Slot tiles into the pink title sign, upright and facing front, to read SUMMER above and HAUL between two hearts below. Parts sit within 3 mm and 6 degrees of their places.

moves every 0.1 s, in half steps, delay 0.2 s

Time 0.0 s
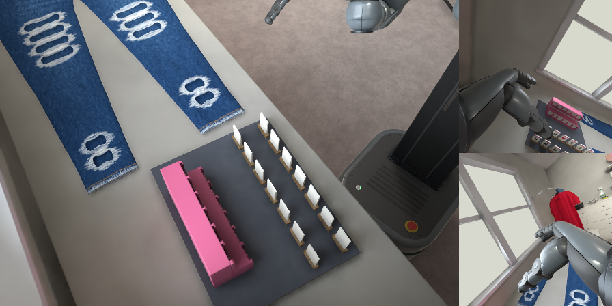C560 R504625412417530452444468576096t517487622i529606624m506607625r482607621e593682469 L596637303423547543548499588096t517513622i529394624m506393625r482393621e728642319

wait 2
Rr501490501
Rr504458495
Rr505436468
Rr504447448
Rr501474453
Rr500496474
Rr500500492
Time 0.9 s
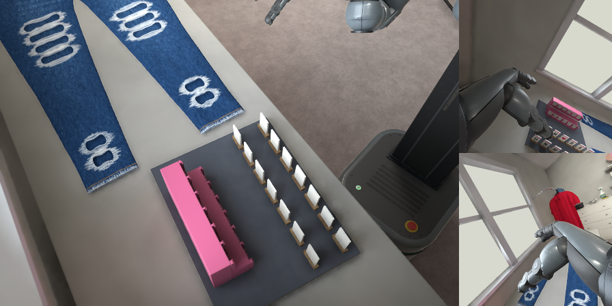C560 R504625412417530452444468576096t517487622i529606624m506607625r487541583e593682469 L596637303423547543548499588096t517513622i529394624m506393625r482393621e728642319

Rr500500497
R501506497t500506502i499494501m500494500
R506514492502498499500t500511502i499489501m500488500
R512526484504494499500t500512502i499489501m500488500
R517540476507490496500t500511500i499488500m500488500
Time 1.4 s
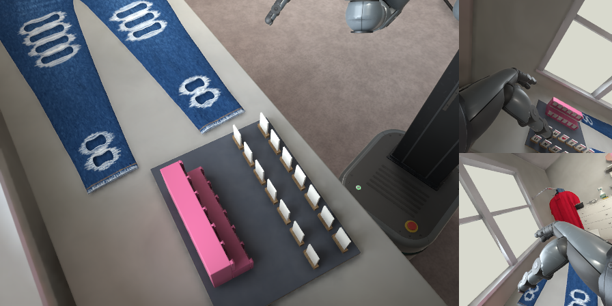C560 R504626412418530452444468576096t517489623i529602624m506604625r487540567e594682469 L596637303423547543548499588096t517513622i529394624m506393625r482393621e728642319

R522554470511484494500t500510500i499488500m500488500
R524562463515478493500t500509500i499489500m500488500e529488543
R525566460518474490500t500511500i499489500m500488500e522484548
R525568460520472489500t500510500i499488500m500488500e515482546
R521560466518474490500t500509500i499488500m500488500e510484539
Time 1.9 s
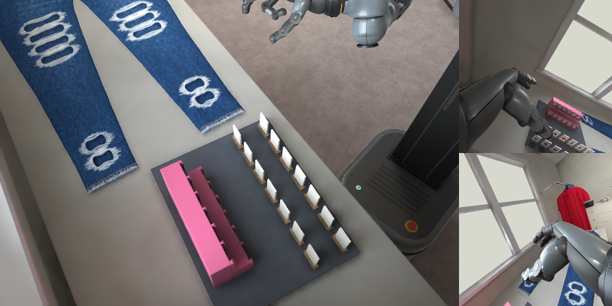C560 R510639404426539445433464565061t517507624i527584625m506585625r487540567e602680478 L596637303423547543548499588096t517513622i529394624m506393625r482393621e728642319

R515546474514478491500t500509500i499495500m500493500e503486530
R512534479512482492500t500509500i499495500m500495500
R512532479513482494500t500499500i500498500m500499500
R512532479511482494500t500506499i499492499m500494499r500500498
R512532479511482494500t500502500i500498500m500498500r500500499
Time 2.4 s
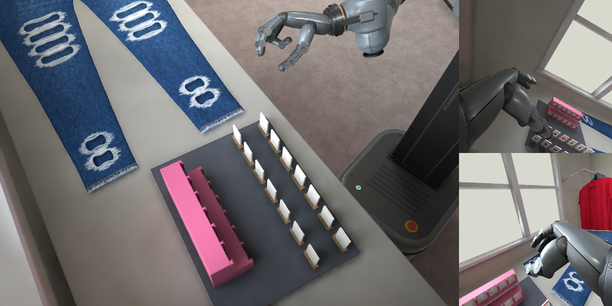C560 R515652396442553438418462544035t517520624i526571625m506571625r487540567e602677485 L596637303423547543548499588096t517513622i529394624m506393625r482393621e728642319

R512532479512482492500t500506499i500497499m500498499
R511532482512482492500t501513498i500496499m500495499r500500498e481486519
R510532480513482494500t500503500i500501500m500499500r500500501e479486519
R510532480513482494500t500499501i500503501m500501501e480486515
R512532479513482494500t499495501e478488511
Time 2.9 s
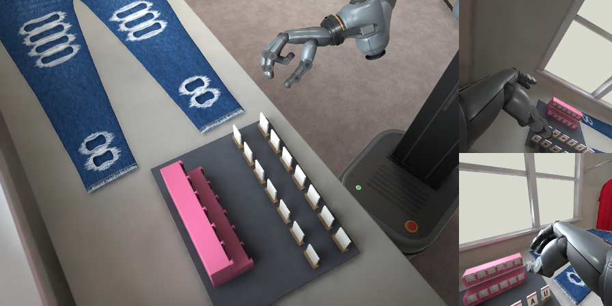C560 R519662390456563435410463525021t517528623i525565624m506566624r487540565e599674490 L596637303423547543548499588096t517513622i529394624m506393625r482393621e728642319

R512534479513484494500e478488511
R512534479513484494500m500501500
R510532480510482493500
R510534478510482493500
R512534477513482494500
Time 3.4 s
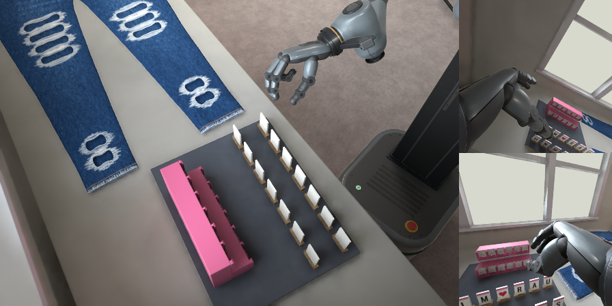C560 R522671384470572438406467506027t517525624i526569625m506569625r487540567e593670493 L596637303423547543548499588096t517513622i529394624m506393625r482393621e728642319

R514542472515480493500
R518554465518474490500e451484499
R523566459520470489500e445484492
R524568457520472489500e449488485
R524568457518476490500e457496476
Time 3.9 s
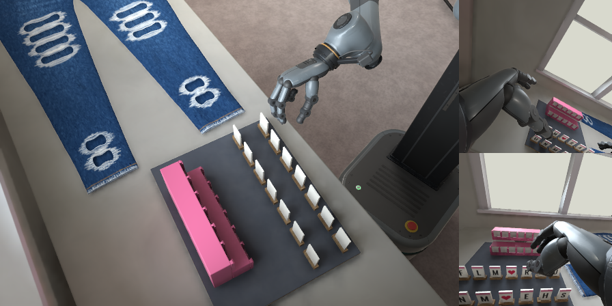C560 R527684376488582444405474483028t517525624i526569625m506569625r487540567e583667492 L596637303423547543548499588096t517513622i529394624m506393625r482393621e728642319

R524566459515478493500
R521560466511482494500
R515544474507490496500
R512530484
R508518491
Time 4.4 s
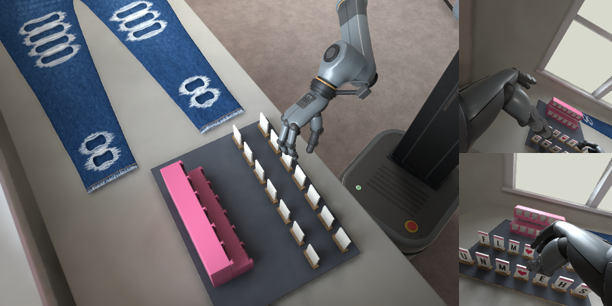C560 R533702366505589455409485461028t517525624i526569625m506569625r487540567e575668485 L596637303423547543548499588096t517513622i529394624m506393625r482393621e728642319

R503508497
hold
hold
R500502500t500501500i500498500m500499500
R500514494t500506500i499494500m500495500
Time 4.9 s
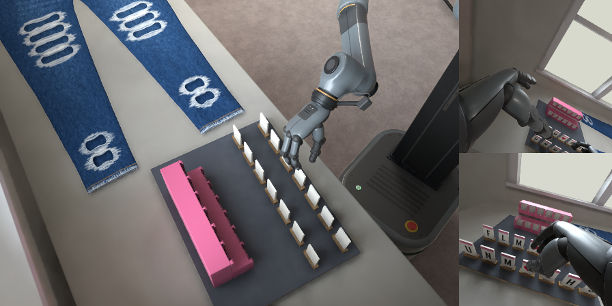C560 R534705364505590456409486461028t517525624i526569625m506569625r487540567e576670484 L596637303423547543548499588096t517513622i529394624m506393625r482393621e728642319

R500526487501500502500
R501532489i499494500m500495500
R501534496t500505500i499493500m500495500
R500536500t500504500i499494500m500495500e505504496
R501532502t500505500i499493500m500495500e503504497
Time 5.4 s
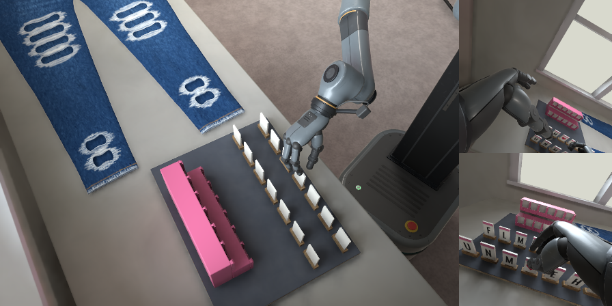C560 R534711363504590456409485461015t517531624i525561625m506563625r487540567e578672481 L596637303423547543548499588096t517513622i529394624m506393625r482393621e728642319

R501522502t500505500i499493500m500495500
R500514500t500505500i499494499m500495500
R500506500t500505500m500495500
Rt500500499m500494500
Rt501506498i500495499m500498499r500500499
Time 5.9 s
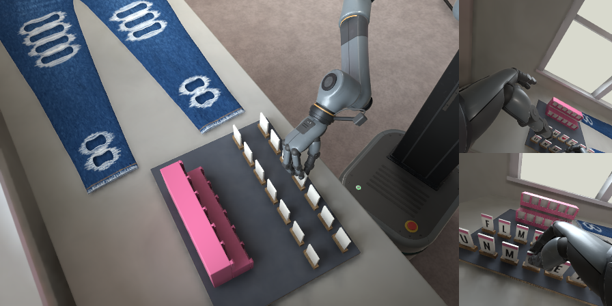C560 R534717363504590456409485461002t517537624i524554625m506555625r487540567e579673480 L596637303423547543548499588096t517513622i529394624m506393625r482393621e728642319

R500500500t501511496i499492497m500497497r500500497
R500492500t502516495i499490497m500495496
R500482500r500500497
R497464499r500500497
R494448494i499490496r500500497
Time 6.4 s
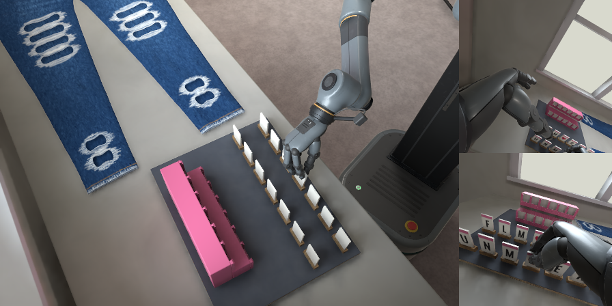C560 R534715363504590456409485461000t517538623i524553626m506554624r487540564e579673481 L596637303423547543548499588096t517513622i529394624m506393625r482393621e728642319

R482436476497498499500r500500497
R468430460493498498500
R457440445493498498500r500500497e450490455
R450454436493498498500e451490444
R446466431491498499500e456494436
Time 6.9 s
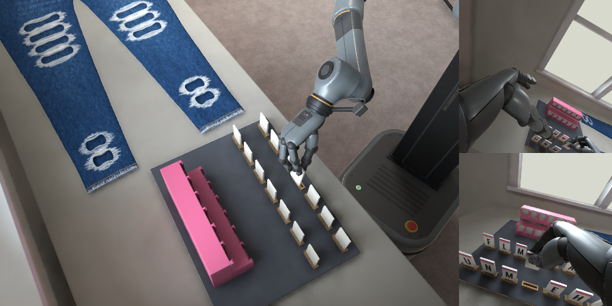C560 R527698353506588452410484460000t516538624i524552625m506554624r487540559e570670475 L596637303423547543548499588096t517513622i529394624m506393625r482393621e728642319

R443476428491498499500r500501499e464496434
R443484426491498499500e467496431
R442490424489498499500e470492428
R443500426491498499500r500501499
R441504427492498501500
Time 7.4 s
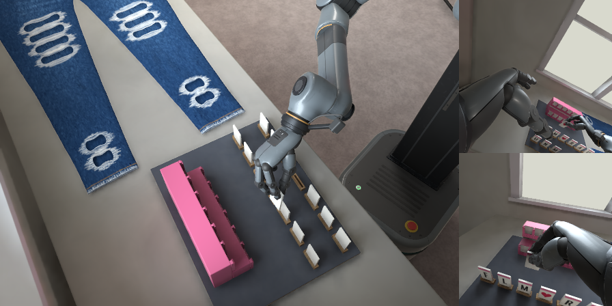C560 R513693335508584446410483460000t516538624i524552625m506554624r487541558e559668457 L596637303423547543548499588096t517513622i529394624m506393625r482393621e728642319

R444510430492500501500
R453516438494500500500
R464522453
R476522470498500501500
R489518485
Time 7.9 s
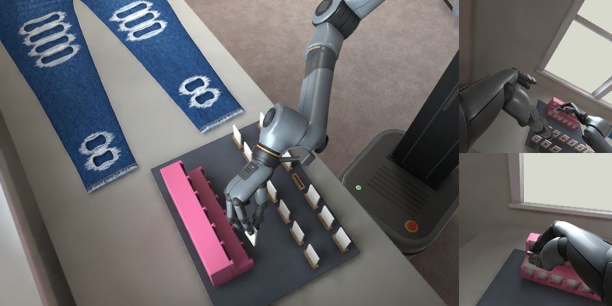C560 R500696317510581442411482459000t516538624i524552625m506554624r487542557e556665438 L596637303423547543548499588096t517513622i529394624m506393625r482393621e728642319

R496512495
R499506498
R500504500
hold
hold
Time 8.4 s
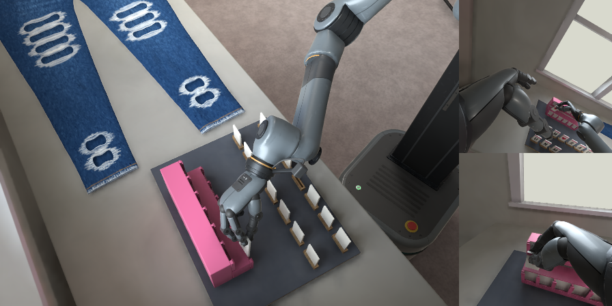C560 R498699315510580441410481460000t516538624i524552625m506554624r487542557e556665434 L596637303423547543548499588096t517513622i529394624m506393625r482393621e728642319

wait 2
R501504502501504496500
R501510502501508489500
R501512502501512485500
R500510500501510489500
R502510499
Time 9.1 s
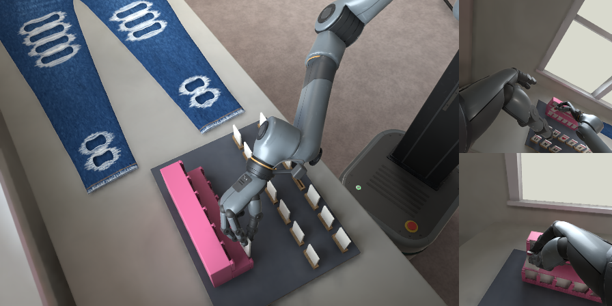C560 R498701316512580441408486463000t516538624i524552625m506554624r487542557e557665433 L596637303423547543548499588096t517513622i529394624m506393625r482393621e728642319

R499510503
R495506504
R494504502
R496504499503500501500
R499506496505500503500
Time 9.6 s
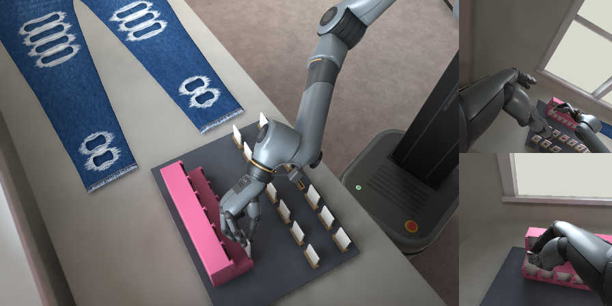C560 R498703316512580441406489466000t516538624i524552625m506554624r487542557e558666432 L596637303423547543548499588096t517513622i529394624m506393625r482393621e728642319

R501508496509500503500
R503508495510500505500
R504506494509502508500
R504504494507502508500
R504504494507502508500
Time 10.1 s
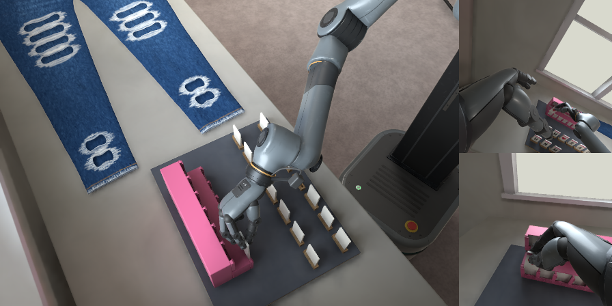C560 R498705315510584446407488466000t516538624i524552625m506554624r487542557e558665429 L596637303423547543548499588096t517513622i529394624m506393625r482393621e728642319

R504506494507504508500
R506506494509504508500e503498489
R504504494506502506500
hold
R500502500501500502500
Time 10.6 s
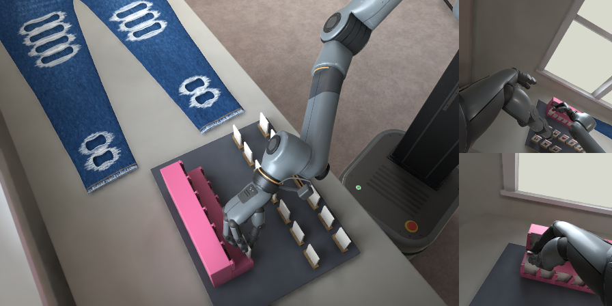C560 R499706313502588452407484467000t516538624i524552625m506554624r487542557e559665427 L596637303423547543548499588096t517513622i529394624m506393625r482393621e728642319

R500500500t503515495m500496498r500501500
hold
R500504500499502503500t502508497i500494498m500498499
R503516501497506509500t500501500i500499500m500499500r500499500
R503524501492508515500t500499500i500501500m500501500r500499500
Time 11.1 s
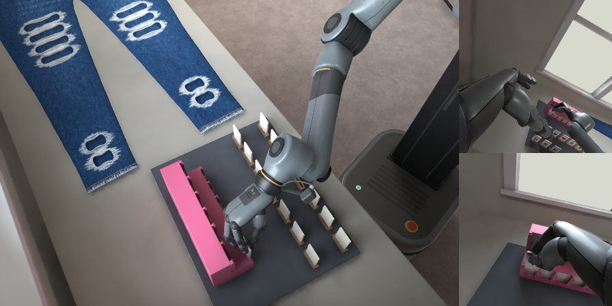C560 R499706313500588452407483467000t517538624i524553625m506555624r486543557e560665426 L596637303423547543548499588096t517513622i529394624m506393625r482393621e728642319

R504528501491510518500t500498500i500502500m500501500
R503524501493510517500t500498499i500502499m500502499
R504522501492508515500t500498500i500502500m500503500
R504514501494506513500t500492500i501510499m500508500r500499503
R504508501t500493500i501510500r500499505
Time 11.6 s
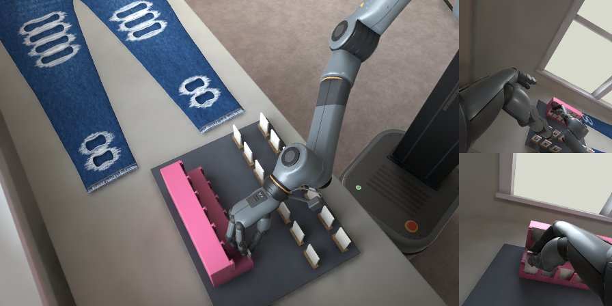C560 R499712313485584448408469476004t516535623i524555625m506557624r487542557e567670425 L596637303423547543548499588096t517513622i529394624m506393625r482393621e728642319

R502498499t500496500i501507499m500505500r500498506
R498484501r500499506
R500474506r500500505
R504466520
R512468542501498497500
